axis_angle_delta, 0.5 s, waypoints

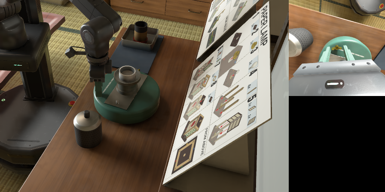R 439 445 88, 0 0 -100, -100 -8 0, 42. Camera 1293 582 849, -74 2 -68, -2 100 5

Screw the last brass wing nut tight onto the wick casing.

position: 0.0 0.0 -1.2; rotation: 0.68 -0.14 0.72 0.7; gripper: 2.3
